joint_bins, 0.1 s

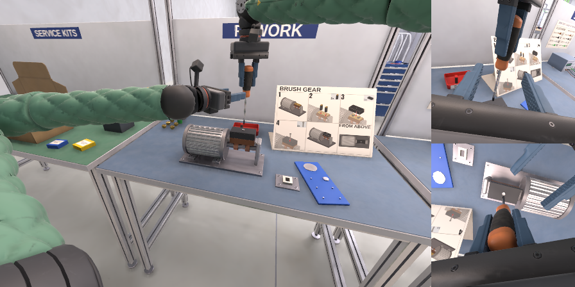R joints 122 -9 -99 62 -54 95 25, 727 332 324, -3 -3 -100, -70 71 0, 29. L joints -31 97 44 141 23 -43 80, 663 348 299, 97 -22 -7, -22 -98 0, 62. Torso joints 513. Base. Camera 136 59 449, 72 49 -49, 56 -83 0

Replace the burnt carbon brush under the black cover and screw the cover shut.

126 128 132 128 123 130 100 0 128 128 128 128 128 128 128 143 128 128 128 128
